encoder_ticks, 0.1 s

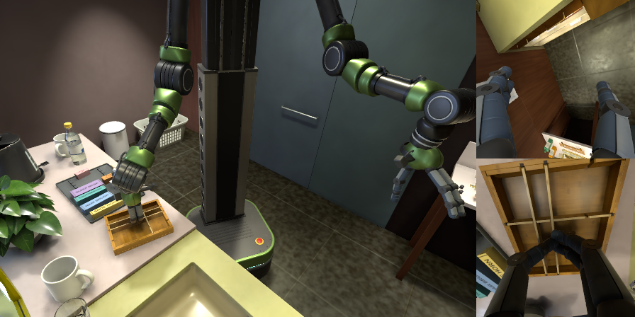R joints 37 7 53 -29 -89 -41, 301 -455 41, 0 -1 -100, 98 21 0, 0, tips 0 -4 143, 12 2 145, -12 2 145. L joints 0 37 55 0 -104 0, 726 223 304, 48 0 -88, -88 0 -48, 126, tips 0 75 145, 12 -74 147, -12 -74 147. Torso joints 821. Base. Camera 1002 -383 711, -78 32 -54, 35 94 6
2472,2129,2655,1713,1035,1578,0,0,-4,143,12,2,145,-12,2,145,2048,2471,2679,2048,864,2048,126,0,75,145,12,-74,147,-12,-74,147,821,0,0,2048

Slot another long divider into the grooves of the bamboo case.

2472,2108,2705,1714,1012,1564,0,0,-8,144,12,8,146,-12,8,146,2049,2469,2686,2048,860,2047,126,0,75,145,12,-74,147,-12,-74,147,820,0,0,2048
